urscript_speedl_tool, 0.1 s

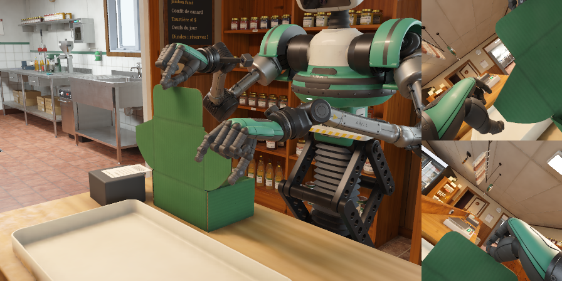R -100 78 915, -50 65 -57, -42 -76 -49, 0, tips 15 41 124, 18 52 126, 6 44 68, -10 41 61, -22 40 55. L 12 225 757, -56 79 -24, 73 61 31, 47, tips 15 -4 124, 15 -89 126, 6 -43 74, -10 -40 66, -21 -39 59. Base. Camera 403, 0 22 97, 100 0 0

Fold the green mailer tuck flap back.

speedl(in_tool([0.017, -0.070, -0.072, -0.14, 0.05, 0.02]), a=5) # right
rq_move(255) # right
set_thumb([0.000, 0.000, 0.000]) # right
set_index([0.000, 0.000, 0.000]) # right
set_middle([0.000, 0.000, 0.000]) # right
set_ring([0.000, 0.000, 0.000]) # right
set_little([0.000, 0.000, 0.000]) # right
speedl(in_tool([0.000, 0.000, 0.000, 0.00, 0.00, 0.00]), a=5) # left
rq_move(131) # left
set_thumb([0.000, 0.000, 0.000]) # left
set_index([0.000, 0.000, 0.000]) # left
set_middle([0.000, 0.000, 0.000]) # left
set_ring([0.000, 0.000, 0.000]) # left
set_little([0.000, 0.000, 0.000]) # left
set_base([0.000, 0.000, 0.00])
